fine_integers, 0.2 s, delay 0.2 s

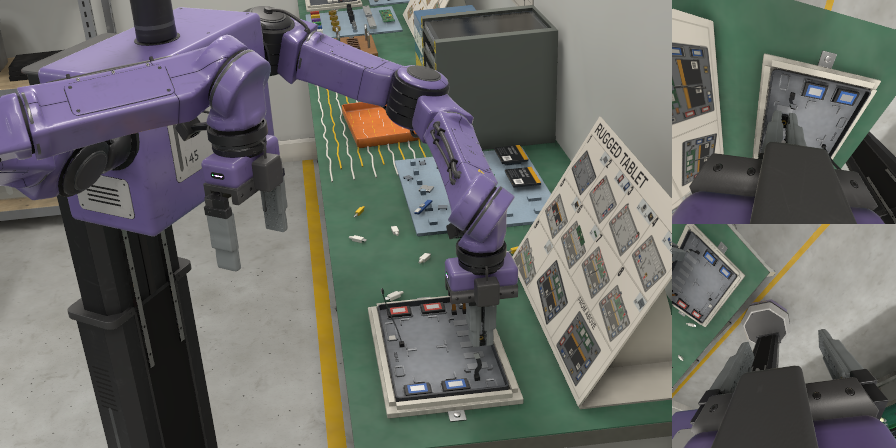R 370 -249 333, 0 0 -100, 0 -100 0, 94. L 560 12 77, -2 0 -100, -82 -57 1, 9. Base. Camera 1003 -1065 882, -47 75 -46, 87 49 -8
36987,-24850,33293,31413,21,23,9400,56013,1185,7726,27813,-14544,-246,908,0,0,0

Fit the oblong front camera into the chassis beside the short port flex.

36964,-24848,33300,31432,17,22,9400,58740,-1833,4481,27651,-14872,-59,708,-1,5,2
